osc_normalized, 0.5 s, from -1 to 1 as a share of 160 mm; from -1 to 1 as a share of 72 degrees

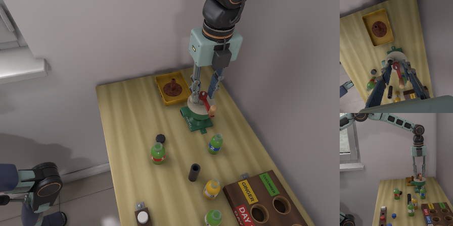R 689 -38 126, 1 -1 -100, 98 -21 1, 36. Camera 393 -346 571, 32 52 -79, 88 -48 4

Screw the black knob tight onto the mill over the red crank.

[0.000, 0.000, 0.124, 0.000, -0.001, 0.014, 0.46]
